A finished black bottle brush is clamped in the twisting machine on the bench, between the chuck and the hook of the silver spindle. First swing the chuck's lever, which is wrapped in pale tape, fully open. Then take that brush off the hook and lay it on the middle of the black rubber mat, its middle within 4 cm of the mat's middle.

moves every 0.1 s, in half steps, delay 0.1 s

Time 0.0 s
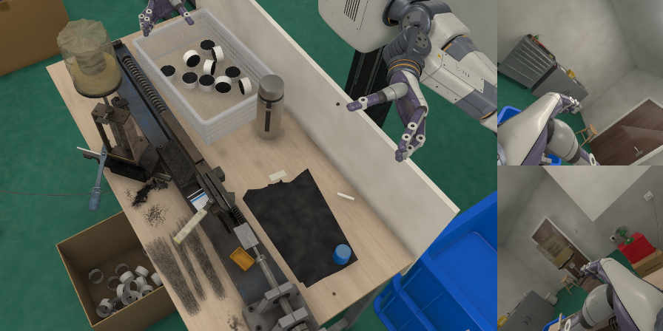C557 R445708493527509404404492472096t515488623i521606624m504606625r487607622l472604602e479713624 L556661374422505437438504578096t515512623i521394624m504394625r487393622l472396602e647698406

hold
R500496500 L500496500
R500486500e500486500 L500486500e500486500
R500470500e500470500 L500470500e500472500
R500454500e500456500 L500456500e500454500
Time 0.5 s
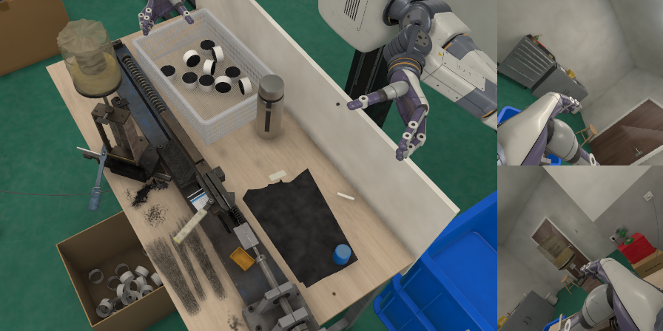C557 R445707493527509404404492472096t515488623i521606624m504606625r487607622l472604602e479712624 L556660374422505437438504578096t515512623i521394624m504394625r487393622l472396602e648697406

R500444500e498446500 L500444500e507432503
R500444500e498446500 L500442500e507430503
R500450500e500448500 L500448500e502442502
R500452500e500452500 L500454500e500452500
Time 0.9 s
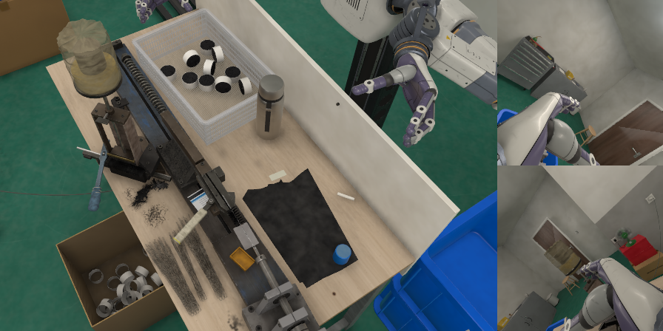C557 R445696493527509404404492472096t515488623i521606624m504606625r487607622l472604602e478702624 L556649374422505437438504578096t515512623i521394624m504394625r487393622l472396602e648685407

R500452500e500452500 L500454500e500454500
R500454500e500454500 L500454500e500454500
R500458500e500456500 L500456500e498458498
R500456500e500456500 L498456500e500456500
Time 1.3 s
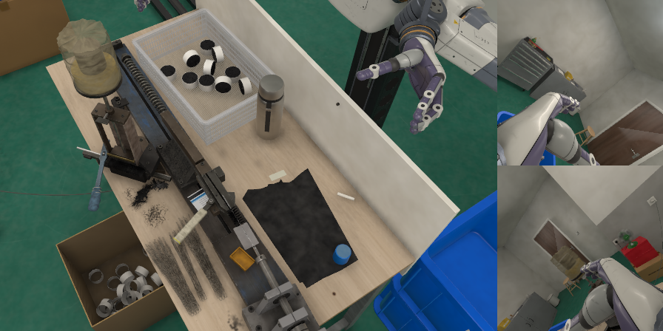C557 R445687493527509404404492472096t515488623i521606624m504606625r487607622l472604602e478693624 L556640374422505437438504578096t515512623i521394624m504394625r487393622l472396602e649676407

R500456500e500456500 L500456500e500456500
R500456500e500458500 L500458500e500458500
R500462500e500460500 L500462500e498466498
R500470500e502468500 L500470500e493482497
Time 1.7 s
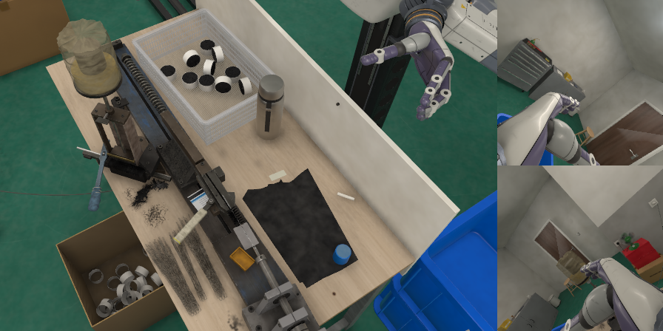C557 R445679493527509404404492472096t515488623i521606624m504606625r487607622l472604602e478685624 L556632374422505437438504578096t515512623i521394624m504394625r487393622l472396602e648668407

R500484500e504480499 Le493496497
L500496500
hold
hold
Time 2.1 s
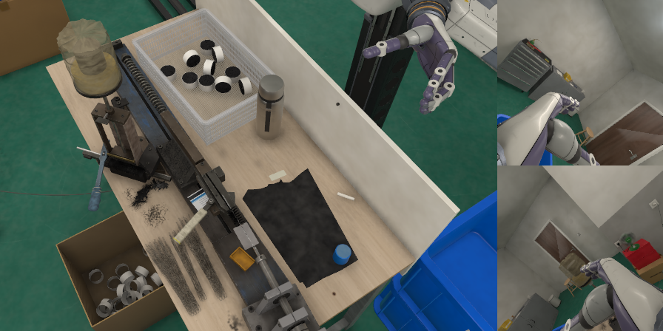C557 R445676493527509404404492472096t515488623i521606624m504606625r487607622l472604602e479680624 L556629374422505438438504578096t515512623i521394624m504394625r487393622l472396602e647666406

L500498500
hold
hold
L499504496502500500500
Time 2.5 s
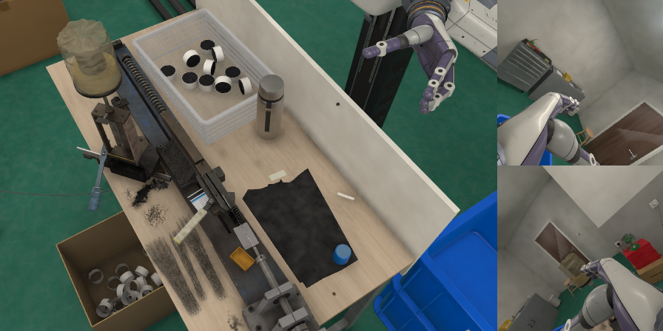C557 R445676493527509404404492472096t515488623i521606624m504606625r487607622l472604602e479680624 L556629374422505437438504578096t515512623i521394624m504394625r487393622l472396602e648666406

L495512489504500499500e496506499
L489526480508500498500e493512497
L486538472512500499500e489520496
L480550465516500499500e487526495
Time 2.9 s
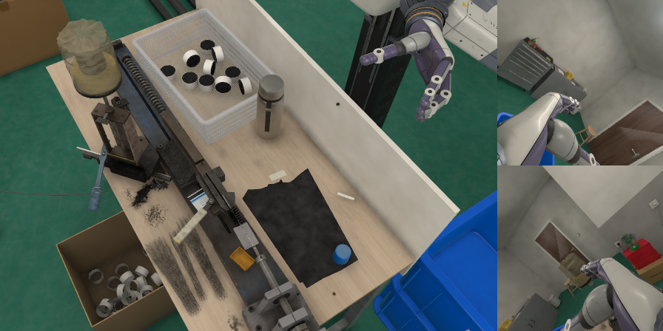C557 R445676493527509404404492472096t515488623i521606624m504606625r487607622l472604602e479680624 L554632372422507438438502578096t515512623i521394624m504394625r487393622l472396602e647667406

L473562461520502498500e480532494
L466574458523502495500
L456586458525504494500e472536492
L449596462525504492500e461536490
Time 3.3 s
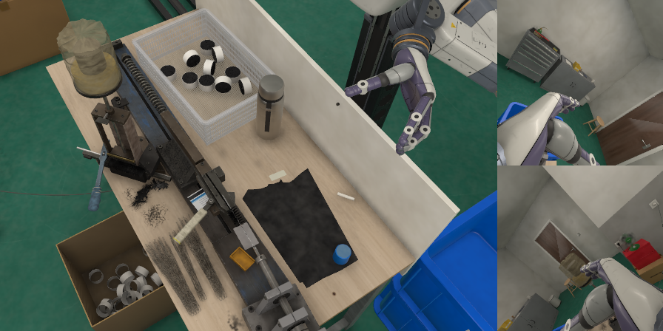C557 R445676493527509404404492472096t515488623i521606624m504606625r487607622l472604602e479680624 L548648363422519441439491578096t515512623i521394624m504394625r487393622l472396602e642674404

L437606467526506490500e457538489
L428616473526508488500e448536489
L418618483526510488500e444534490
L412624493526512486500e436530489
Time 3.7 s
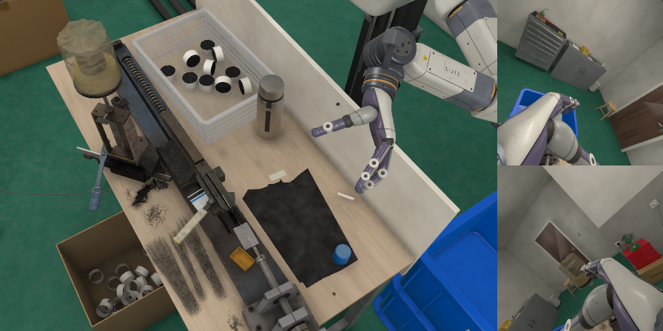C557 R445676493527509404404492472096t515488623i521606624m504606625r487607622l472604602e479680624 L536667358421532448441483579096t515512623i521394624m504394625r487393622l472396602e635680403

L405622504523514485500e434528490
L403620513521516483500e426520490
L401614524517516482500e422514490
L402608530514516481500e423510492
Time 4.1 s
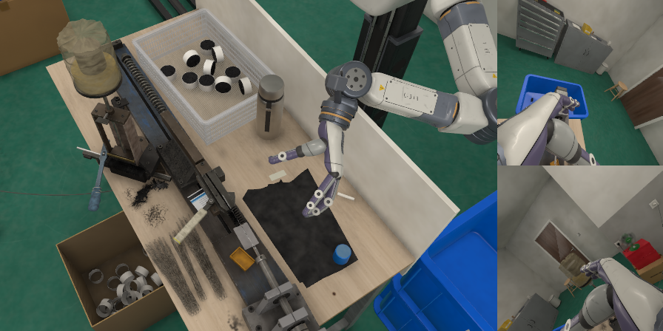C557 R445676493527509404404492472096t515488623i521606624m504606625r487607622l472604602e479680624 L518691360421548462447476581096t515512623i521394624m504394625r487393622l472396602e623685401

L407602535510518479500e423504494
L414592535505518478500e421494495
L419582534501516477500e425488496
L429570530497516478500e424484498
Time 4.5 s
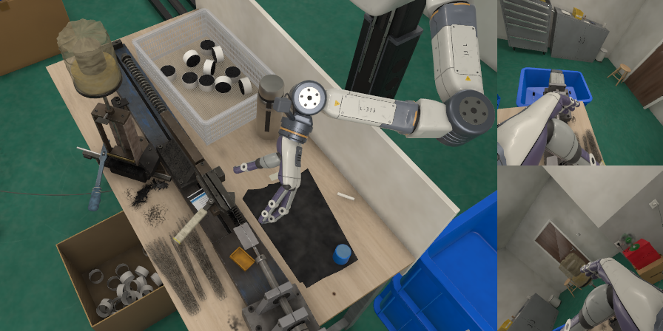C557 R445676493527509404404492472096t515488623i521606624m504606625r487607622l472604602e479680624 L500711367425560473453479586096t515512623i521394624m504394625r487393622l472396602e608686400

L436562526495514479500e433482500
L447550522494514481500e439478501
L454540516492512483500e447480503
L463532510491510486500e452480504
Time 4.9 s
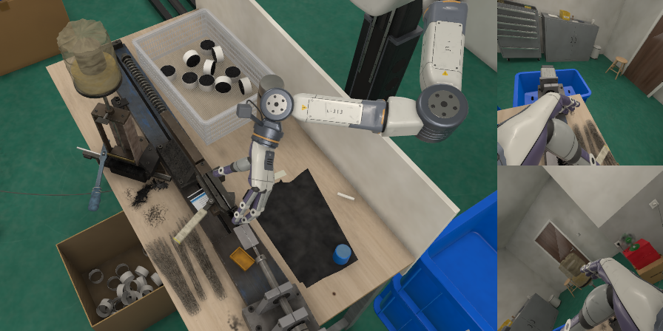C557 R445676493527509404404492472096t515488623i521606624m504606625r487607622l472604602e479680624 L487723372432570478460489591096t515512623i521394624m504394625r487393622l472396602e592682400

L470524504491508488500e458478503
L476516501492506490500e466480503
L482510500492506492500e474488504
L487506499494504493500e478488503
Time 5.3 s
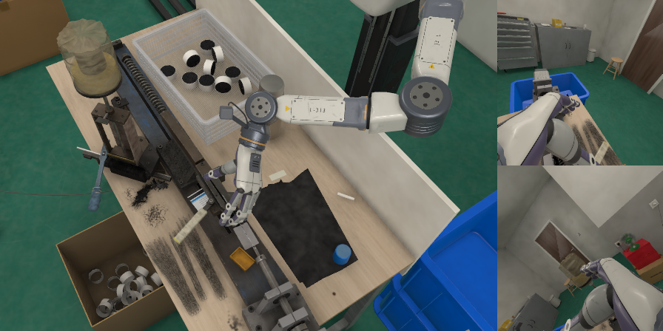C557 R445676493527509404404492472096t515488623i521606624m504606625r487607622l472604602e479680624 L482727373436573477464498593096t515512623i521394624m504394625r487393622l472396602e585678401

L494504499497502495500
hold
hold
hold
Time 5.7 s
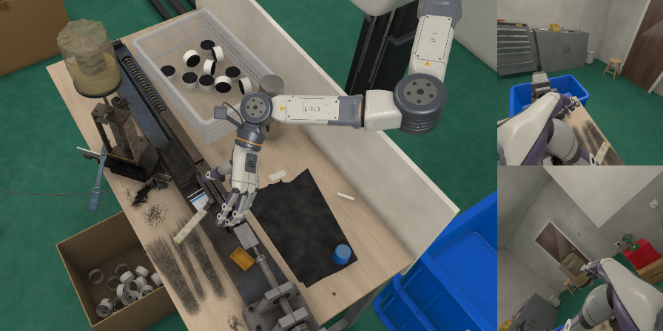C557 R445676493527509404404492472096t515488623i521606624m504606625r487607622l472604602e479680624 L481728373438575477465500593096t515512623i521394624m504394625r487393622l472396602e583677401

L494506499t500491501i500509501m500509500r500510500l500507504
L485514499t500489501i500512501m500512500r500512500l500509505
L471528498498500500500t500487501i500514501m500512500r500512500l501509504
L459538499t500488500i500511500m500512500r500512500l501510504
L447550499t500495500i500502500m500501500r500506500l500505502
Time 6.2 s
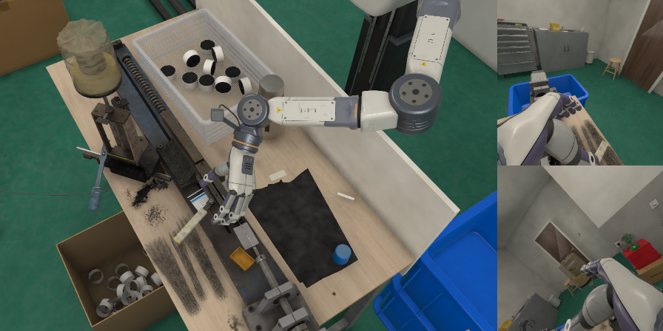C557 R445676493527509404404492472096t515488623i521606624m504606625r487607622l472604602e479680624 L478731372438574476465500593077t515500624i521408626m504406625r488406622l472405607e578680403

L441554501t500483500i500508500m500505500r500506500l500505502
L445552500t500495500i500501500m500501500e437524538
L452546498t501483499i500509500m500507500e445520537
L465532498t500505500i500500499m500503500l500501500e457514530
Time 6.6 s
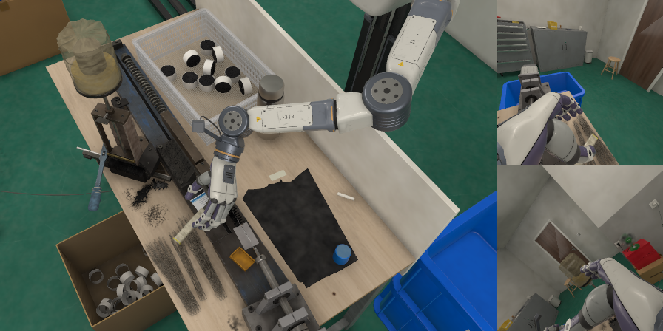C557 R445676493527509404404492472096t515488623i521606624m504606625r487607622l472604602e479680624 L468740372438574476465500593059t515487625i521415626m504411625r488413622l472411609e569684409

L478522501i500499500
L488510501i500497500
hold
hold
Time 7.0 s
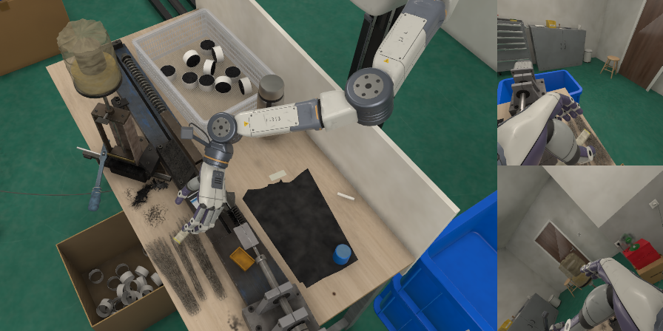C557 R445676493527509404404492472096t515488623i521606624m504606625r487607622l472604602e479680624 L463745372438574476464500593062t515491625i521415626m504414625r488414622l472412609e563687413

hold
L500510500
L500520500
L498536500500498502500
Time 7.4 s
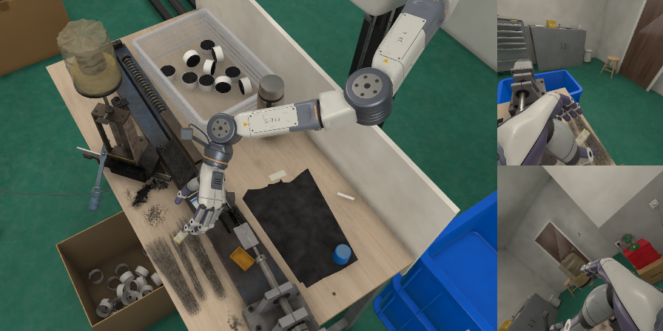C557 R445676493527509404404492472096t515488623i521606624m504606625r487607622l472604602e479680624 L463747372438574476464500593063t515492625i521414626m504414625r488414622l472412609e562688414

L494548501
L493558504500500500500
L487558507
L482546512500506500500
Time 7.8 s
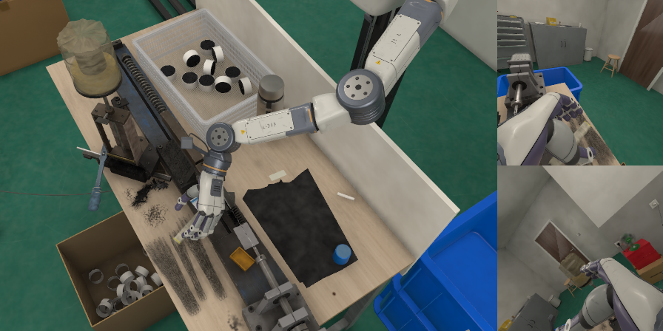C557 R445676493527509404404492472096t515488623i521606624m504606625r487607622l472604602e479680624 L462756373437574476464500593063t515492625i521414626m504414625r488414622l472412609e560692417

L474534520500512500500
L470518529500520500500e487502513
L464508541500526500500m500501500e491496506
L459502554500532500500m500504500e502494500
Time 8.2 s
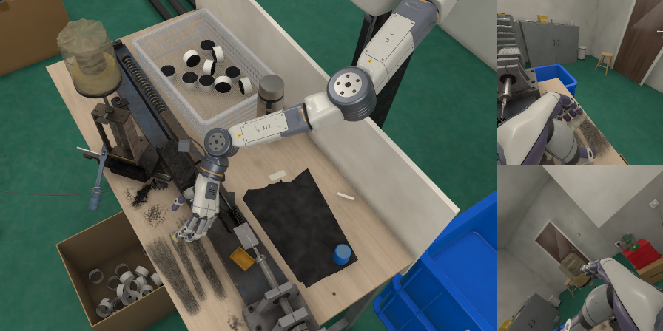C557 R445676493527509404404492472096t515488623i521606624m504606625r487607622l472604602e479680624 L457761377435574481472500596064t515492625i521414626m504410625r488414622l472412609e556695422

L461502564500536500500m500505500e507498494
L471500566500538500500m500505500e513496485
L480498566500538500500m500505500
L489498564500534500500
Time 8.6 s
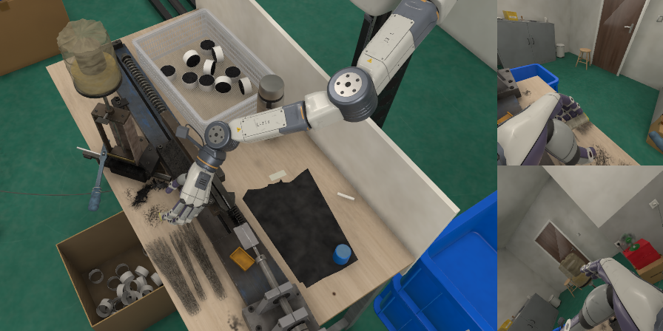C557 R444676493527509404404492472096t515488623i521606624m504606625r487607622l472604602e479680624 L450762389433574497496501600063t515492625i521414626m504413626r488414622l472412609e556694421

L494500559500530500500
L498500548502522500500m500503499
L499500535500516500500
L501500522500510502500
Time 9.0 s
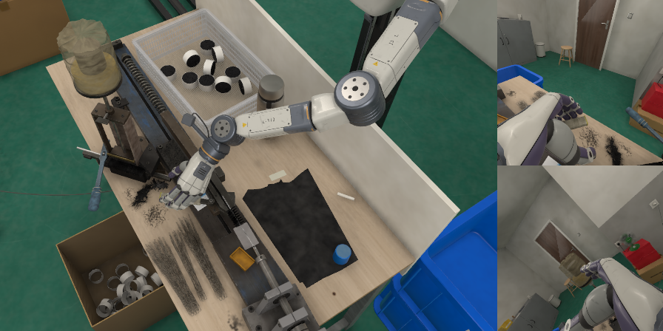C557 R445676493527509404404492472096t515488623i521606624m504606625r487607622l472604602e479680624 L449762400434574509514500599062t515492625i521414626m504416625r488414622l472412609e560694418

L501500512500506500500
L501500506m501500500l500501500
hold
hold
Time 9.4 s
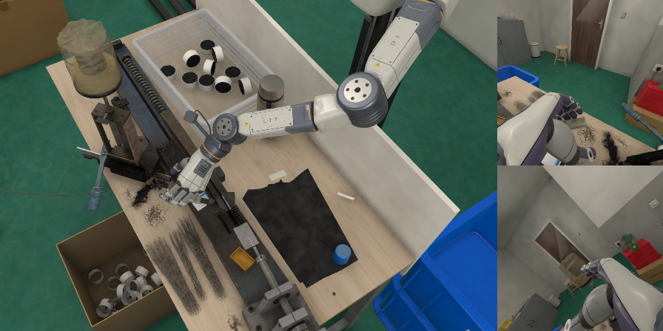C557 R445676493527509404404492472096t515488623i521606624m504606625r487607622l472604602e479680624 L449762402434574512518501598062t515492625i521414626m505415625r488414622l473411609e561694417

Ll500502501
Lm500501500
L500496500
L500488500l500503501
L502472498500500500500e505480487
L507456494496502501500m499500501e511470477
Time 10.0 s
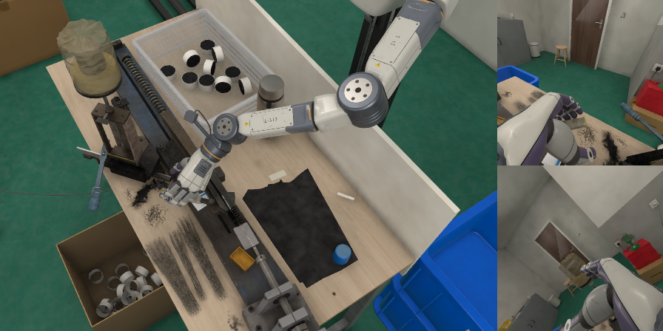C557 R445676493527509404404492472096t515488623i521606624m504606625r487607622l472604602e479680624 L449760402434574512519500598062t515492625i521414626m505415625r488414622l473412609e561692416

L520448487490504500500t500489500i500511500m499511501r500512500l500499500
L535448484483508498500m500511500
L553450478476512495500t500490500i500510500m500506500r500511500
L565456478468516495500t500497500m500504500r500504500l500498499
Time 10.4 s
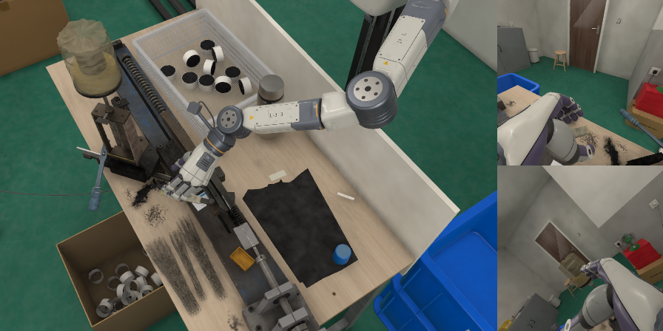C557 R445676493527509404404492472096t515488623i521606624m504606625r487607622l472604602e479680624 L454751400435576508522508597044t515483625i521424626m504425626r488424622l473411609e568686409

L575464477464518494500t500501500i500501500m500501500e571470458
L581474478462518494500t500496499i500503499m500504499e576474463
L584480473462518494500t500498500i500501500m500501500l499501500e577474467
L588494473464520494500t500495499i500503499m500502499l499512500
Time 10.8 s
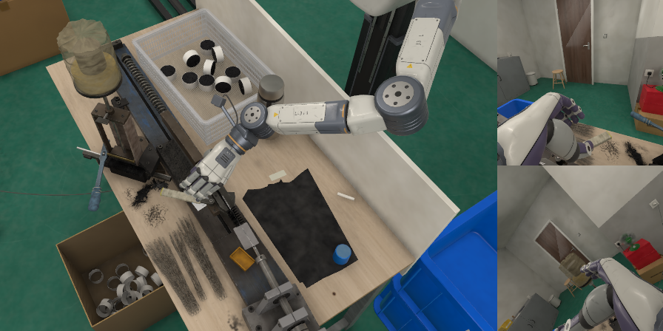C557 R445676493527509404404492472096t515488623i521606624m504606625r487607622l472604602e479680624 L466744396438579498532527591040t515482625i521427625m504427625r488426622l473413610e579682403

L591502468464520494500t499500500i500499500m500499500l500513499
L595508467464520494500t500501500
L593512467462518494500t500501500l500501499e583494488
L587516469464518496500e572492492
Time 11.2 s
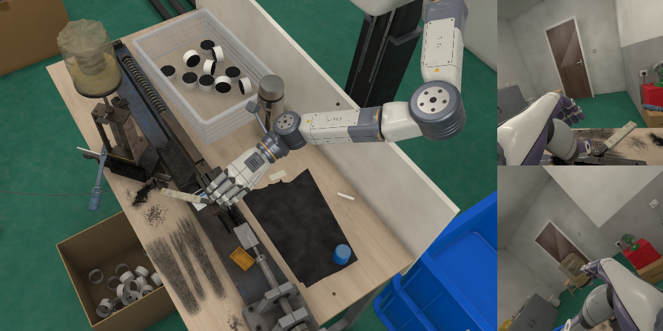C557 R445676493527509404404492472096t515488623i521606624m504606625r487607622l472604602e479680624 L484744389441579486545547576036t515479624i521428625m504427625r488426622l473426609e595680399

L569526470468516495500e557500498
L547536473474514495500e535512502
L522542477481510496500e507520505
L500546482487506499500e483522506
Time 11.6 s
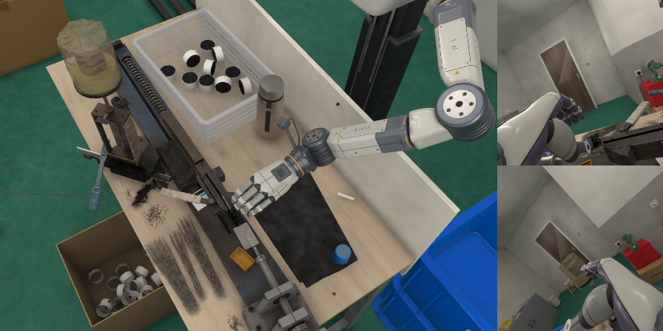C557 R445676493527509404404492472096t515488623i521606624m504606625r487607622l472604602e479680624 L498748383441577475554560559037t515479624i521427625m504427625r488426622l473425609e607680398

L487540488494504499500e477526507
L486532493496502499500e479520507
L491518496
hold
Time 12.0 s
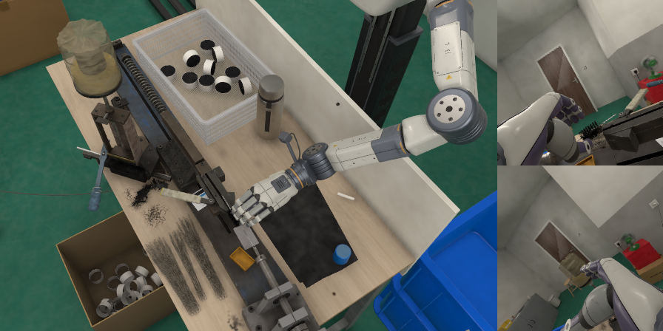C557 R445676493527509404404492472096t515488623i521606624m504606625r487607622l472604602e479680624 L497756380441576473557563553037t515479624i521427625m504427625r488426622l473425609e604684399

hold
hold
L496502501
L494504499t500496500i500504500m500505500r500505500l500504500
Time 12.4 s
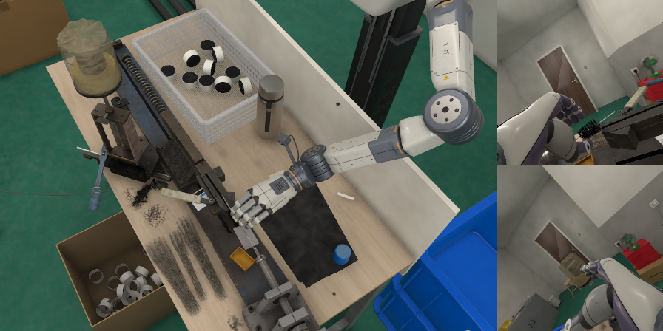C557 R445676493527509404404492472096t515488623i521606624m504606625r487607622l472604602e479680624 L497757380441576472557563553037t515479624i521427625m504427625r488426622l473425609e603685399

L491510496
L490512494t500496500i500504500m500505500r500505500l500504500
L490514494t500497500i500504500m500505500r500505500l500505500
L489512496t500497500i500504500m500505500r500505500
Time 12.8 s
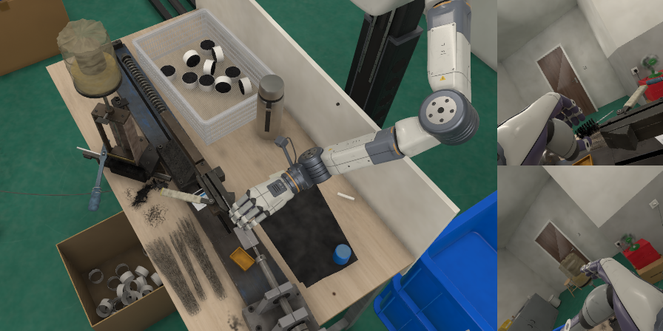C557 R445676493527509404404492472096t515488623i521606624m504606625r487607622l472604602e479680624 L495759379441576472557563553028t515475624i521431625m504432625r488432622l473429609e601686400

L493510497t500497500i500504500m500505500r500505500l500505500
L496506499t500496500i500504500m500505500r500505500l500505500
Li500504500m500505500r500505500l500506500
Lt500496500i500504500m500500499r500506500l500506500
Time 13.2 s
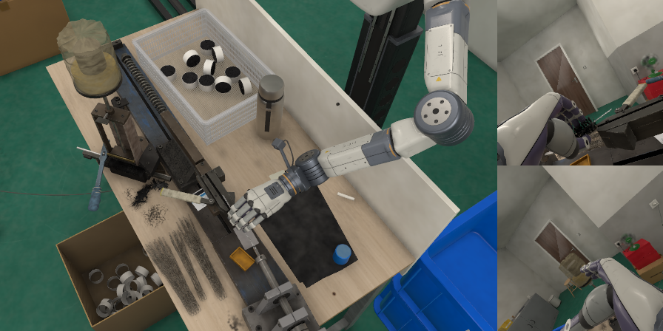C557 R445676493527509404404492472096t515488623i521606624m504606625r487607622l472604602e479680624 L494760379441576472556563553019t515472624i521437625m504438626r488439622l473436610e599687401

Lt500501500i500504500m500499499r500506500l500506500
Lt500497499i500501500m500502499r500503500l500503500
Lt500491498i500503499m500505500r500501500
L500500500t501489497i500504498m500505499r500499500
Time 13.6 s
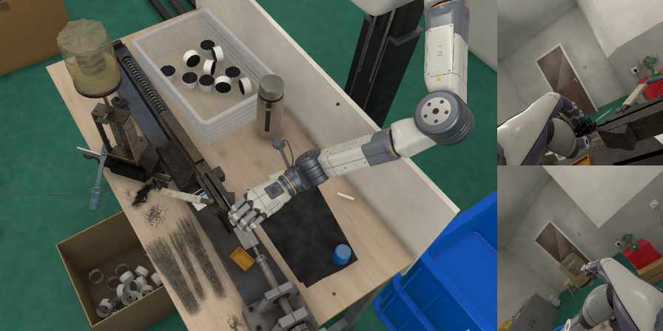C557 R445676493527509404404492472096t515488623i521606624m504606625r487607622l472604602e479680624 L494760379441576472556563553019t515471624i521438626m504438625r487443622l473442610e599687401

L500496500i500505498r500500499
L500490500i500506498m500505498r500501500l500501500
L502482500t500490498
L504474501r500501500
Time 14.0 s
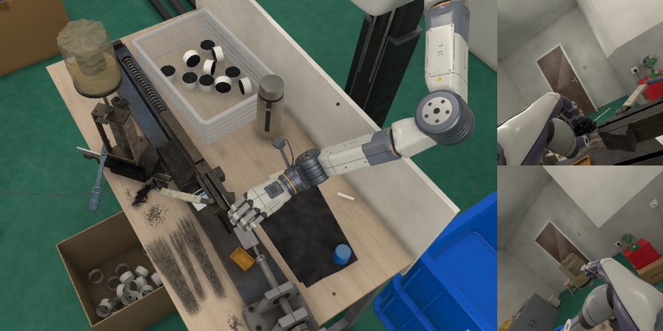C557 R445676493527509404404492472096t515488623i521606624m504606625r487607622l472604602e479680624 L494759379441576472557563553017t516470624i521438625m504438625r487443622l473442610e600687400

L509466502
L511460504t500489497e523474491
L511460504e521474491
L509468502m501505498e519478494
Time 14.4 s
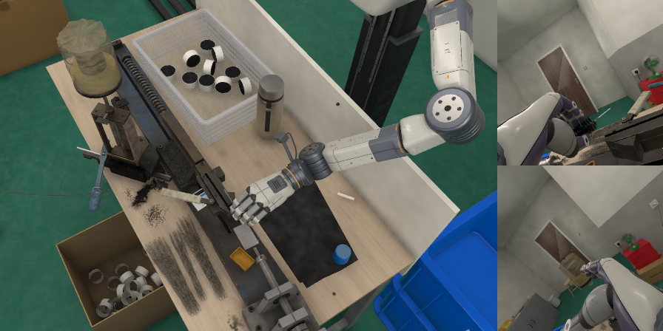C557 R445676493527509404404492472096t515488623i521606624m504606625r487607622l472604602e479680624 L495753379441576472556563553017t516470624i521438625m503438625r487444622l473442610e603684399

L506476501t500488496i499507498e511484495
L504486501m501506498
hold
hold
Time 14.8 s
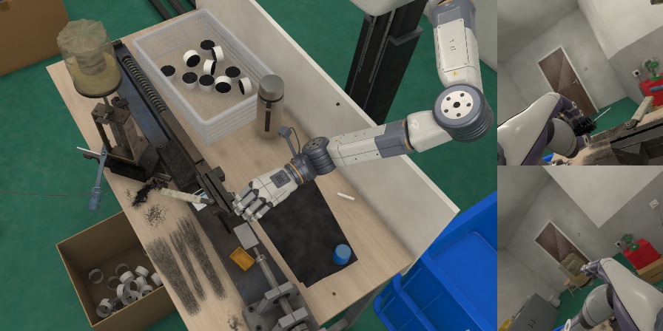C557 R445676493527509404404492472096t515488623i521606624m504606625r487607622l472604602e479680624 L497748380441576472556563553017t516470624i521438625m504438625r487444622l473442610e606680398

Lt500487497
hold
hold
L503500503502498498500t500486496
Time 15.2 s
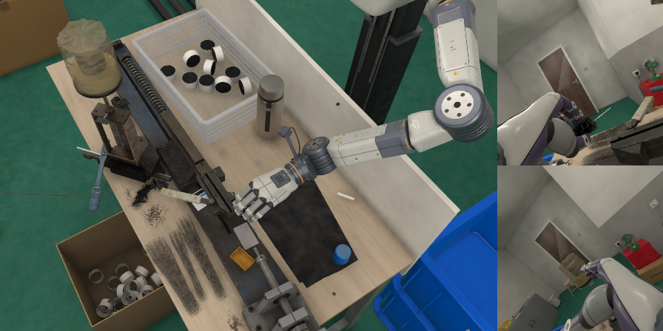C557 R445676493527509404404492472096t515488623i521606624m504606625r487607622l472604602e479680624 L497748380441576472557563553017t516470624i521438625m504438626r487444622l473442610e606680398

L509500504505496495500i500508498
L517498504510492488500
L526498505514488481500
L531496510517484476500
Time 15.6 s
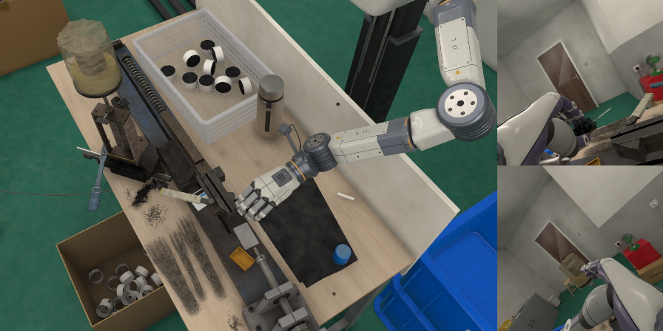C557 R445676493527509404404492472096t515488623i521606624m504606625r487607622l472604602e479680624 L499749380446580474558558558017t516470624i521438625m504438626r487444622l473442610e607679398

L537498512521480473500
L542502513522478471500
L546510514522480469500e501468496
L552526515522480469500e497474497
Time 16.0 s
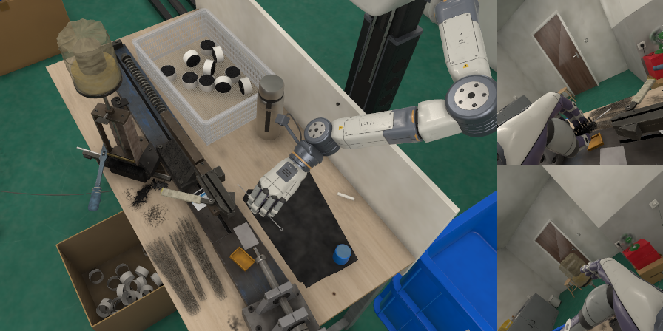C557 R445676493527509404404492472096t515488623i521606624m504606625r487607622l472604602e479680624 L507749383465591480558538572017t516470624i521438625m504438626r487444622l473442610e609673397

L559542516522480469500t499487496m500507497e491482498
L564562519524478468500
L567572518522478471500
L572582519522478471500
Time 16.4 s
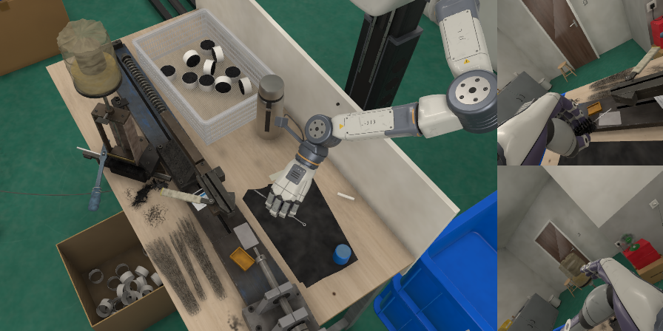C557 R445676493527509404404492472096t515488623i521606624m504606625r487607622l472604602e479680624 L520758386487599491553515584017t515470624i521438625m504438626r487444622l473442610e608669396

L574586519522480469500
L565582518520482471500
L556578514517484476500e476518503
L541572511514486481500
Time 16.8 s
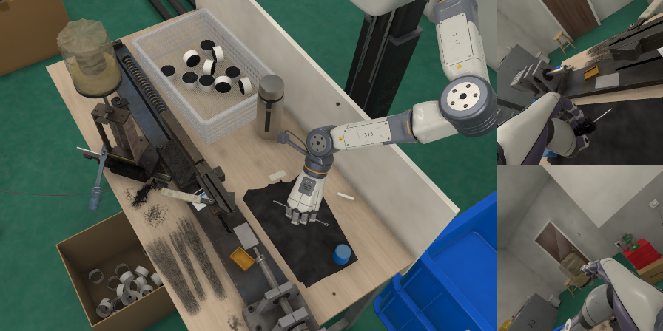C557 R445676493527509404404492472096t515488623i521606624m504606625r487607622l472604602e479680624 L534774390507600504542494591017t515470624i521438625m504438626r487444622l473442610e606673397

L526562507509490486500
L513550503507494492500
L506536501t500490497i500505498m500505498
L502522500t500496499i500502499m500502499
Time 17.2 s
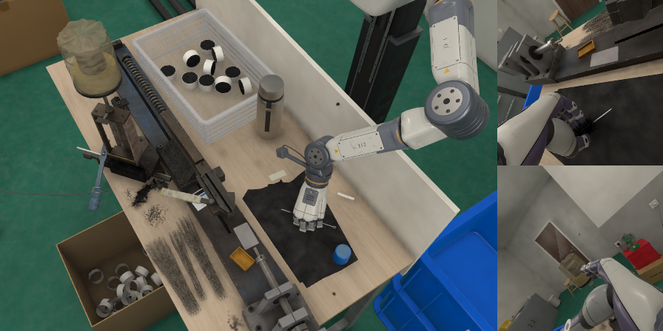C557 R445676493527509404404492472096t515488623i521606624m504606625r487607622l472604602e479680624 L539787392514598511535484592017t515470624i521438625m504438626r487444622l473442610e601678398

L498512500t500501500i500499500m500499500r500499500l500499500
Lt500503500i500497500m500497500r500496500l500496500
L500502500t500505500i500495500m500495500r500495500l500494500
Lt500510500i500490500m500489500r500487500l499485500
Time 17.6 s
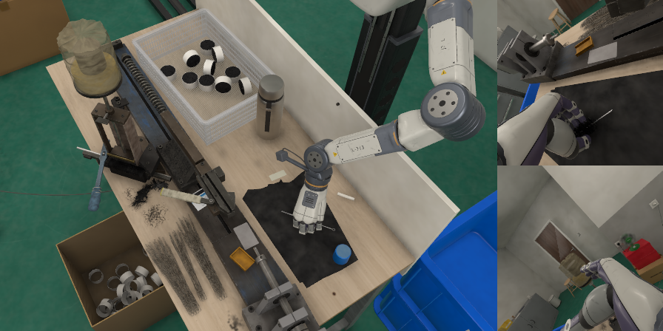C557 R445676493527509404404492472096t515488623i521606624m504606625r487607622l472604602e479680624 L539788392514598511535485592023t515473624i521435625m504435626r487441622l473439610e600679398

Lt500507500m500491500r500490500l500487500
Lt500504500r500490500l500489500
Lr500494500
L500496500
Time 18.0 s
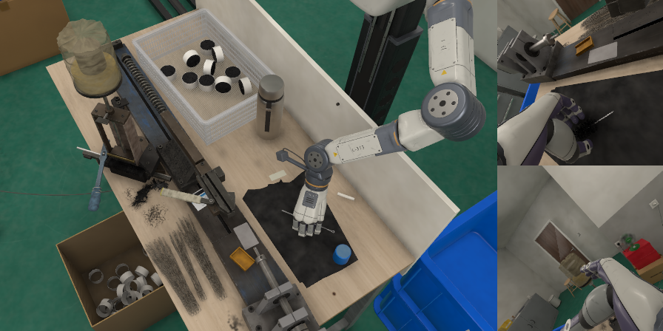C557 R445676493527509404404492472096t515488623i521606624m504606625r487607622l472604602e479680624 L539788392514598511535485592038t515480624i521427625m504427626r487429622l472425610e600679398

L500492500
L498480500
L498468500498500500500
L496452499493502504500t500511500i500488500m500489500r500488500l500488499
